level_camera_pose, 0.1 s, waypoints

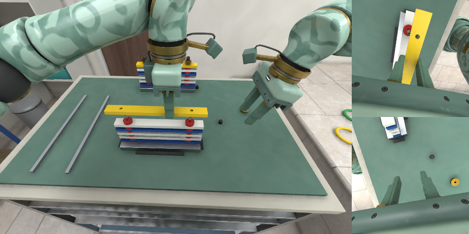R 193 287 286, -27 96 2, 4 -1 100, 41. L -14 245 261, 0 100 -5, -4 -5 -100, 24. Base. Head -4 46. Camera 426, 0 73 69, 100 0 0
R548572321473596502504499600041 L497561315500600495496495400024 B500500500 E500500

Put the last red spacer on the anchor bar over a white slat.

L497562318500600495495495400015 E497500
